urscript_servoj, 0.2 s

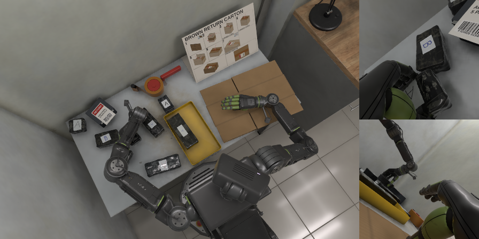R joints -19 50 15 103 144 -63 -100, 372 -275 72, 45 70 -55, 13 56 82, 96, tips 15 -14 121, 21 106 124, 4 106 125, -13 107 122, -28 104 102. L joints 102 26 -120 80 85 -98 145, 530 253 59, -1 -2 -100, 8 -100 2, 59, tips 16 -4 125, 21 -78 125, 4 -78 125, -12 -78 122, -27 -88 109. Torso joints 300. Base. Camera 52 121 1482, 27 -9 -96, -51 -86 -6
servoj([-0.3400, 0.8640, 0.2554, 1.7983, 2.5180, -1.1061, -1.7536]) # right
rq_move(0) # right
set_thumb([0.015, -0.014, 0.121]) # right
set_index([0.021, 0.106, 0.124]) # right
set_middle([0.004, 0.106, 0.125]) # right
set_ring([-0.013, 0.107, 0.122]) # right
set_little([-0.028, 0.104, 0.102]) # right
servoj([1.7827, 0.4577, -2.0920, 1.4050, 1.4865, -1.7114, 2.5366]) # left
rq_move(98) # left
set_thumb([0.016, -0.004, 0.125]) # left
set_index([0.021, -0.078, 0.125]) # left
set_middle([0.004, -0.078, 0.125]) # left
set_ring([-0.012, -0.078, 0.122]) # left
set_little([-0.027, -0.088, 0.109]) # left
set_torso([0.300])
set_base([0.000, 0.000, 0.0000])

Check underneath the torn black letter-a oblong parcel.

servoj([-0.3360, 0.8599, 0.2517, 1.7931, 2.5177, -1.1096, -1.7587]) # right
set_thumb([0.015, -0.016, 0.120]) # right
servoj([1.8453, 0.5257, -2.0226, 1.4219, 1.5962, -1.7051, 2.4560]) # left
rq_move(137) # left
set_thumb([0.016, -0.036, 0.123]) # left
set_index([0.021, -0.056, 0.120]) # left
set_middle([0.005, -0.065, 0.121]) # left
set_ring([-0.013, -0.072, 0.121]) # left
set_little([-0.027, -0.086, 0.109]) # left
set_base([0.000, 0.000, -0.0001])
